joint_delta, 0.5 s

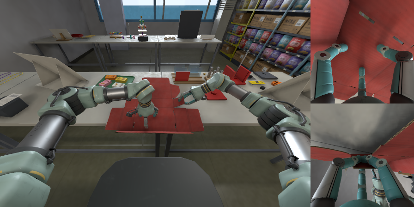R joints 75 41 -74 68 -83 78 17, 620 -170 57, 11 72 -68, -94 31 17, 0, tips 0 -9 144, 4 1 144, -9 4 145. L joints 83 21 -87 103 -141 110 106, 502 48 21, 16 0 -99, 50 86 8, 80, tips 0 48 146, 42 -24 147, -41 -25 146. Torso joints 245. Base. Head 0 42. Camera 108 -1 507, 73 0 -68, 0 -100 0

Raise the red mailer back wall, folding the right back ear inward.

R612448374616290485828534t500525482i469484469m532482470 L488477499385580506406501t500501500i500498501m500501501 B500500500
